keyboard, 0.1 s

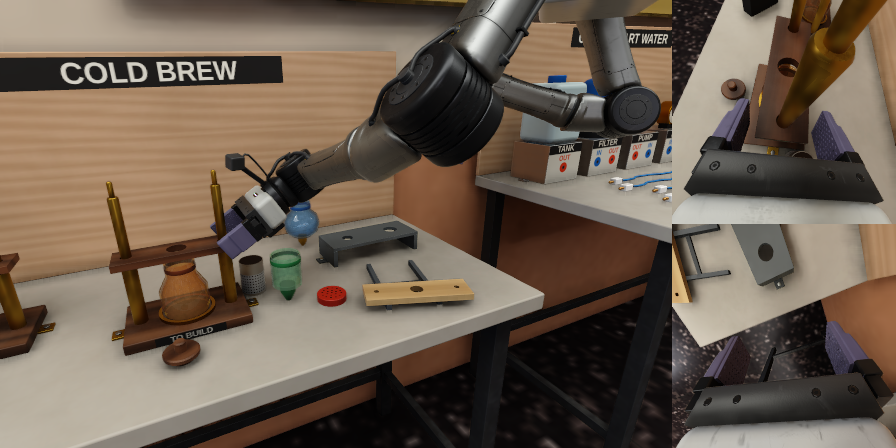R 261 171 948, -33 94 -8, -21 1 98, 94. L -199 247 628, -78 53 -35, -41 0 91, 78. Camera 386, -1 34 94, 100 3 0

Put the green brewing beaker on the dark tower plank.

L> d6 r5 w3 i1 e1 l2
